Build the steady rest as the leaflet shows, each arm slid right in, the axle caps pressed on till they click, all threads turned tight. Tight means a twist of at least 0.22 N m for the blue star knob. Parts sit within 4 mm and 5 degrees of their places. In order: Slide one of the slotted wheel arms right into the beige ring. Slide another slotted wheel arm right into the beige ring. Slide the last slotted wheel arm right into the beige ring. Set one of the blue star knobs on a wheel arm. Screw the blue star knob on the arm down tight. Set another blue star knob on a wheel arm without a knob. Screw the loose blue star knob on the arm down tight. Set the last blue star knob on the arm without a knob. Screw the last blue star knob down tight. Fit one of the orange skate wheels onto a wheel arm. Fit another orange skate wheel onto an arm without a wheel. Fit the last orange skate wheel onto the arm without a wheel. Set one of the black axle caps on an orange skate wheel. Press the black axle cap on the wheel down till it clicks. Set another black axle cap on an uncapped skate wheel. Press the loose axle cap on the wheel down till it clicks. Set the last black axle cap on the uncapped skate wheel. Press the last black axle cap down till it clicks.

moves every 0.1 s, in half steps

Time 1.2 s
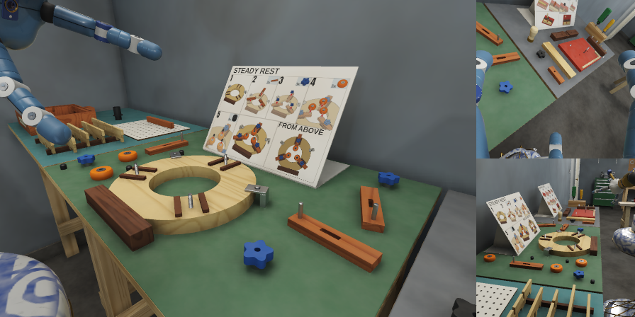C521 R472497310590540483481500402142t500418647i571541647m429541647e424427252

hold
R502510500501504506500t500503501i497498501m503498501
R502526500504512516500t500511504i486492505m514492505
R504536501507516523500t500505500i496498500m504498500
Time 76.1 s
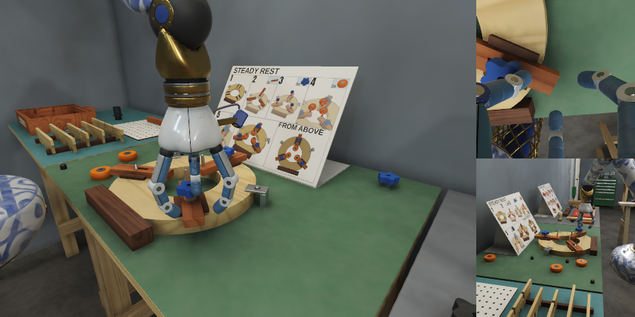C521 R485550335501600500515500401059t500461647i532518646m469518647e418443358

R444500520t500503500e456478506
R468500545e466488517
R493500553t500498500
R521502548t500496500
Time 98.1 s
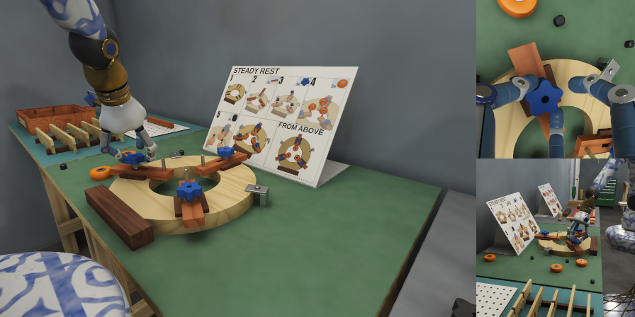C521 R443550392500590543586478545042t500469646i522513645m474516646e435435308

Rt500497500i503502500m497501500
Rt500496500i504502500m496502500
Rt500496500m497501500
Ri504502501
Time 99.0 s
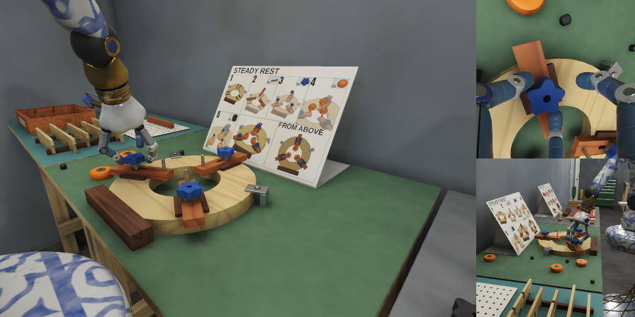C521 R442550392499592539582478553055t500464646i530518646m469518646e434435309

R501498496474462486500
R499498496472460488500
R500498498472458490500t500499500i501501500m500501500
R500500498473458492500t500499500
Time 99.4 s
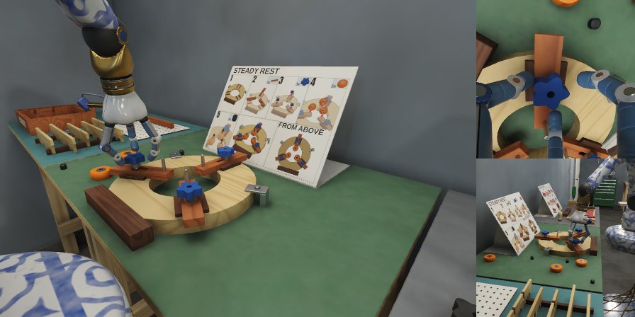C521 R442550391500598519560485578057t500464647i531518647m468518647e433438314

R499500496473458494500
R499498496477462497500
R500500498482470499500e497518525
R498500500490484499500t500501500
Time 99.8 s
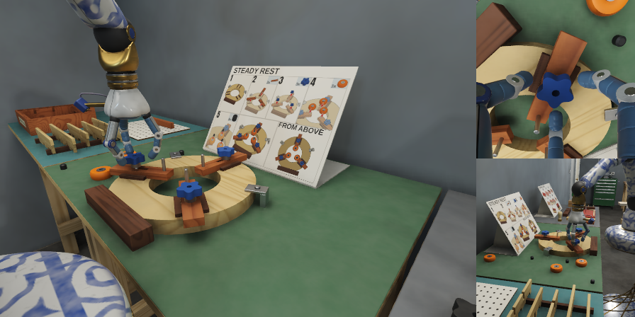C521 R442550389500600502536498593058t500463647i532519647m468519647e433442320

R498500500
hold
R500500500500500500500
R500500502
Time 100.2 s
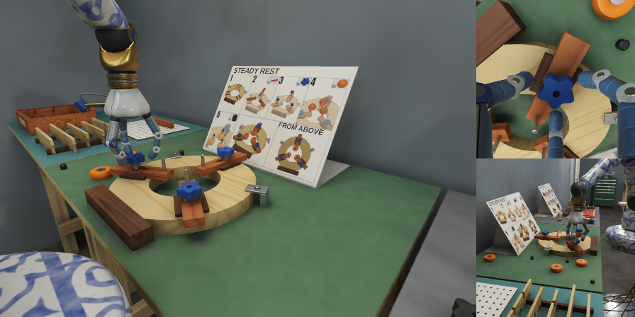C521 R442550390500600501534499594058t500463647i532519647m468519647e433443320

R503500508498500500500
R506500513
R507500517
R505500520
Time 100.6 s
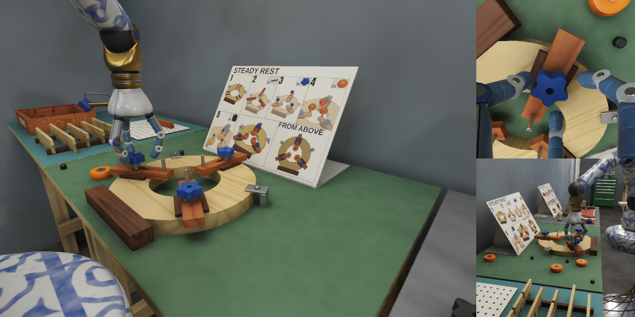C521 R443550392500600500534500594058t500463647i532519647m468519647e433445323

R487500524
R473500534
R480500547
R506500554
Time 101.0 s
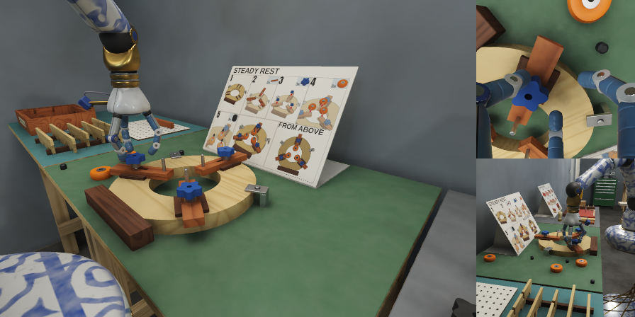C521 R439550399500600499534501594060t500460647i532519647m468519647e432449327

R534500542t500505499
R555500520
R559500486t500504500
R545500461t500502500
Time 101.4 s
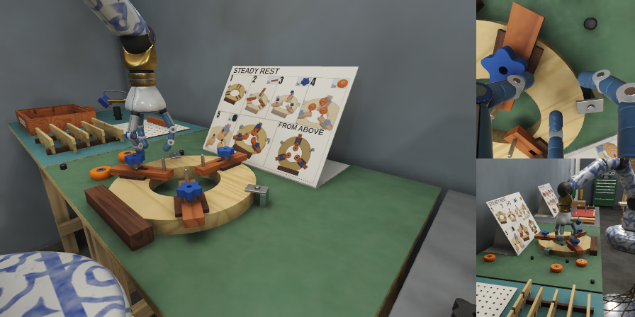C521 R448551403500600499534501594056t500465646i532519647m468519647e436451331

R515500447
R484500448t500497500
R460500463t500495501
R445500484t500494501
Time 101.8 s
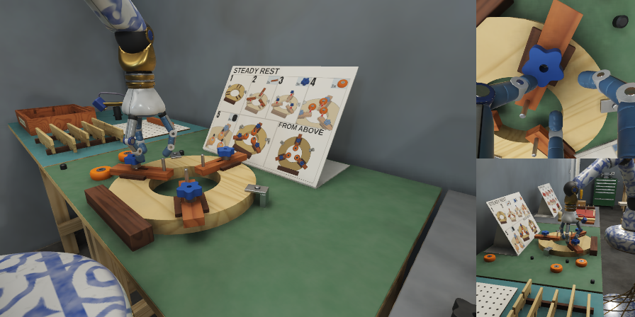C521 R448550393500600500534500594055t500467646i532519647m468519647e436445324

R443502514t500495501
R459500538t500498500
R485500551
R510500553t500502500
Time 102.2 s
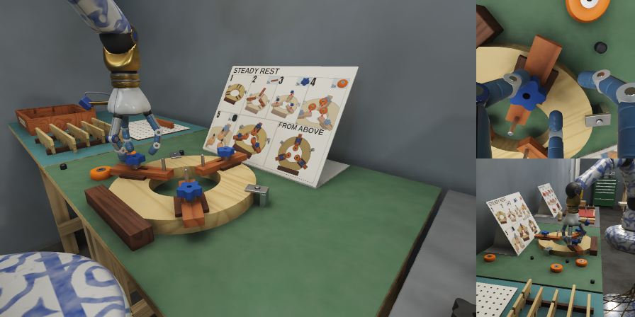C521 R440551399500600499534501594061t500458647i532519647m468519647e432449328

R538500539t500505500
R559500516t500507499
R560502479t500505499e515490492
R542502456e507474475
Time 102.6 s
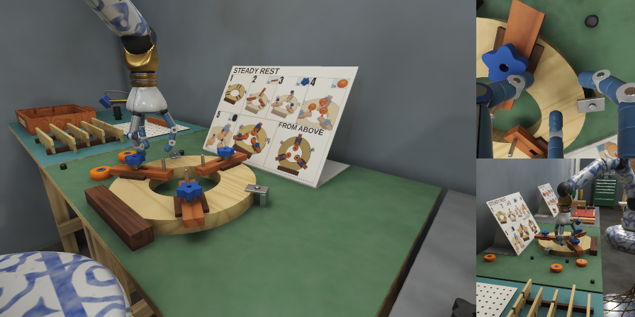C521 R449551403500600499534501594056t500465646i532519647m468519647e436451331

R507500447e499468466
R481500450t500497501
R457500468
R444500490t500494502
